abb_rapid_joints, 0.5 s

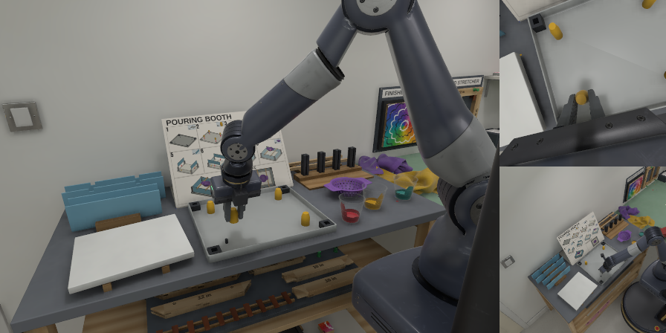R joints -50 37 93 -25 40 68, 413 334 75, 34 -1 -94, -1 -100 1, 23. Torso joints 499. Base. Camera -234 516 443, 89 -31 -34, -35 -94 -4
MoveAbsJ [-50.4,36.9,92.8,-24.6,40.1,68.2], vmax, fine, tool0;
g_MoveTo 22.7;
Set_torso [498.6];
Set_base [0.0,0.0,0.0];

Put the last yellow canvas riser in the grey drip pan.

MoveAbsJ [-53.6,41.3,90.9,-26.1,38.7,73.1], vmax, fine, tool0;
g_MoveTo 0.0;
